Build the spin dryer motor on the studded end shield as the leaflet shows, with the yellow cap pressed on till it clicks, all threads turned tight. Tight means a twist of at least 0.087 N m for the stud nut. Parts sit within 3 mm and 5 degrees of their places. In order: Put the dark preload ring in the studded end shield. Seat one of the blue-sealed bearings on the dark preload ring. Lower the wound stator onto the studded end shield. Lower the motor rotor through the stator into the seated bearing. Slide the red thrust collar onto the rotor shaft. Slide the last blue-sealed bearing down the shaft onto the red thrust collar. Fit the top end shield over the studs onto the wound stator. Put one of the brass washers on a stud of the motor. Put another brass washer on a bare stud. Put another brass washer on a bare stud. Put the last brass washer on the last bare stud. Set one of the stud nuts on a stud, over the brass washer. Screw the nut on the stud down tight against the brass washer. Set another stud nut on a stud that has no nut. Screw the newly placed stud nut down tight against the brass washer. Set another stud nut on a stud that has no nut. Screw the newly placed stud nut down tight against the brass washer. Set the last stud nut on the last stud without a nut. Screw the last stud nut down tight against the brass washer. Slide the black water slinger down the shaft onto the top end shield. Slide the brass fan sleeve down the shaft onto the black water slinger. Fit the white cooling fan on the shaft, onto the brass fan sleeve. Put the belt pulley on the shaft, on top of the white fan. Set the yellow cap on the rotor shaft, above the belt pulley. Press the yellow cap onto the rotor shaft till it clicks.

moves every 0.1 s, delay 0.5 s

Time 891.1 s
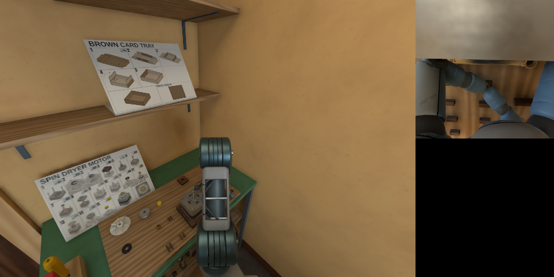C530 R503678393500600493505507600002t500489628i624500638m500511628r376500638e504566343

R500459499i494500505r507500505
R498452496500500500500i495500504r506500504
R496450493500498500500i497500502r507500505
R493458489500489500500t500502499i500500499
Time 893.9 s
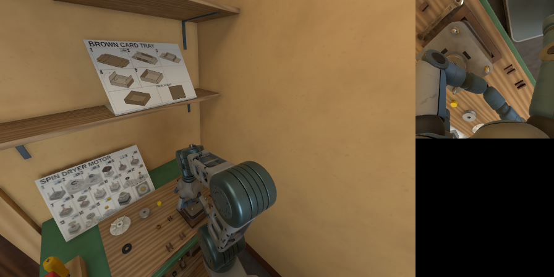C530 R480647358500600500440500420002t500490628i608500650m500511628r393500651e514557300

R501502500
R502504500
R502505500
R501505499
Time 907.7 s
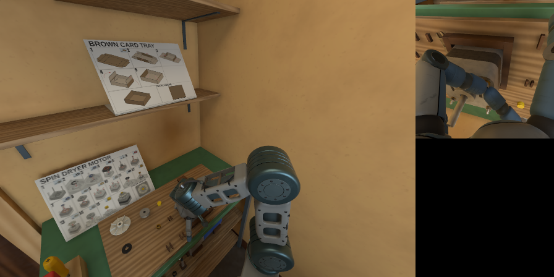C530 R481657359508591540402500519002t500490627i612500647m500511628r388500647e532557311

R502500500500534500500
R502500501499512500500
hold
hold
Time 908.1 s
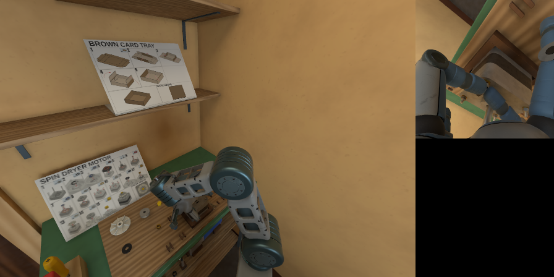C530 R482657358536591519453500588002t500490627i604500652m500511628r396500652e513561317

R500500500500500500500
hold
hold
hold
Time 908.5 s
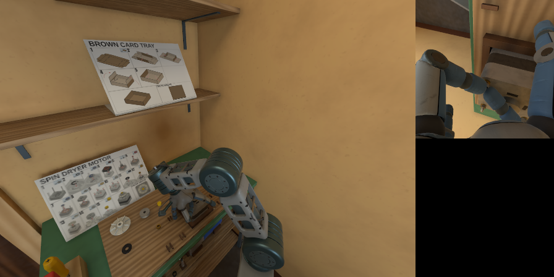C530 R482657358541591503494500600001t500490627i599500656m500511628r401500655e507566323

R501500500t500504497m500492491r501500500
R502501500500497500500t500502499m500496497
R502501500500487500500t500499500m500501500r499500500
R502500501500475500500t500497500m500503500r499500500
R502500501499459500500t500495500m500505500
R501499502500447500500
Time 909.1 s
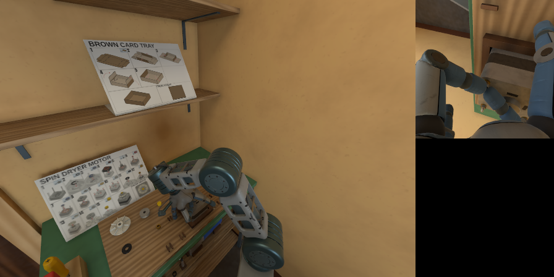C530 R482657357541591503494500600001t500490627i598500656m500511628r402500656e507566323

R500498502500442500500i511500494r490500494
R499498502500441500500i515500491r485500491
R499499502500441500500i515500491r484500490
R498499500500441501500i513500491r485500489
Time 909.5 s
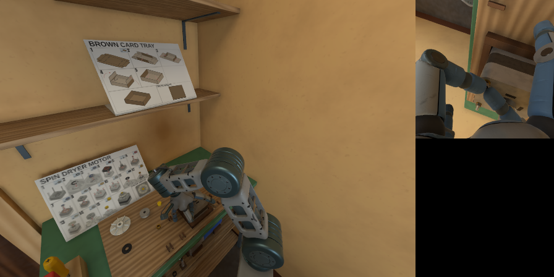C530 R482657358540591508481500598002t500490627i598500656m500511627r402500656e509564321

R498500499500441501500i512500491r488500491
R498500499500441500500r491500493
R499500498499441500500i506500494
R500501498499442500500r498500498
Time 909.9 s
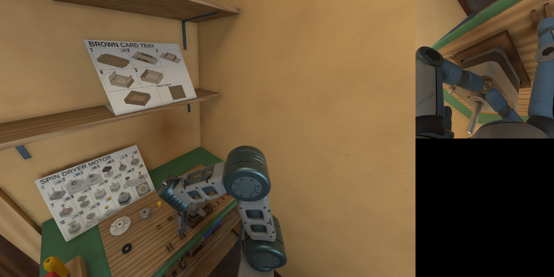C530 R482657360519591536411500546011t500485627i606500652m500516628r394500652e522558314

R501500498499442501500r499500499
R501500499499445501500
R501499501500465501500i501500499
hold
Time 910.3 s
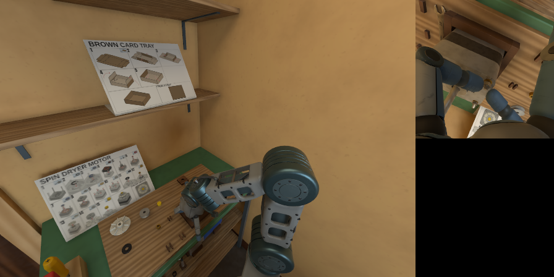C530 R480657360484591537409501459012t500485627i620500642m500516628r378500640e542556309

R500500501499499501500
hold
hold
hold
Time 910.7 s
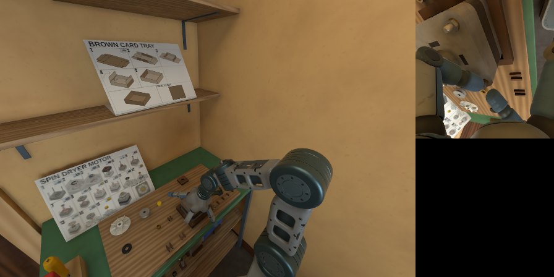C530 R479657357462592512472501404012t500485627i623500639m500516628r376500639e546556309

hold
Rt500505500m500495500
hold
Rt500505500m500495500
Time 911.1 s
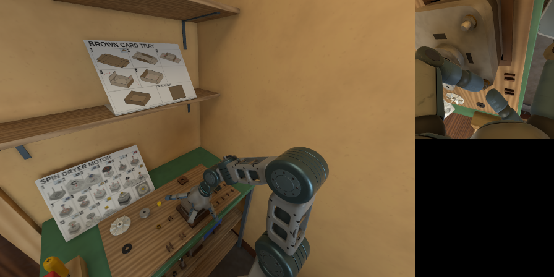C530 R479657358460591507483500401012t500485627i624500638m500516628r376500638e546556311

R500500500500502499500t500505500m500495500
R501500500500512499500t500500501m500497500
R500501499500525500500t500502498i499500501m500496496r501500500
R500502499500540500500t500503495i496500504m500493492r504500503
R500501500500552500500t500506493i493500506m500491490r507500506
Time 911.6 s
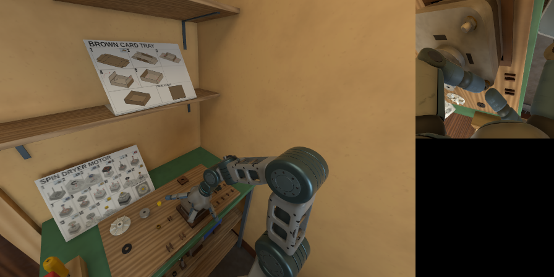C530 R479657358460591507482500402005t500488627i624500638m500513628r376500638e545556311

R500501500500558500500t500506494i493500506r507500505e488501501
R501500500500560500500i493500506r507500505
R501500500501560500500t500506495i493500505r507500505
R500500501500559499500i493500505r507500505
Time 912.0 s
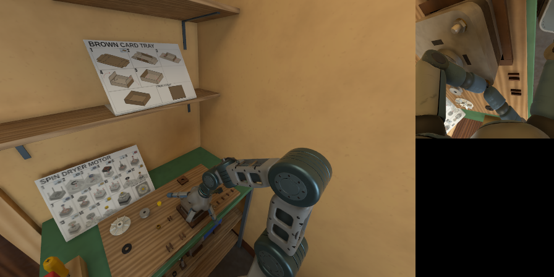C530 R480657358462591515464500407003t500489629i624500638m500511629r376500639e546556308

R500500500500559499500i494500504r507500505
R500500501500559500500i493500505m500490490r507500505
R500500501500559500500i493500504r507500504
R501500500500559500500i495500503r507500504
